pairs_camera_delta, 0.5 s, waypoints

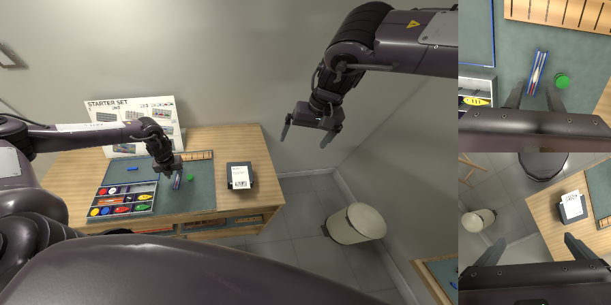R 228 -38 486, 0 60 80, -97 -19 14, 110. L -252 105 726, 0 61 80, 99 -13 10, 41. Base. Camera 1553, 0 -60 -80

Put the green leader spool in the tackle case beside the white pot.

R: position x=+0 y=+0 z=+0 | L: position x=+61 y=-6 z=+13 rotation rx=+0.0 ry=+1.5 rz=+2.2 | base forward=+0 left=+0 turn_left=+0.0
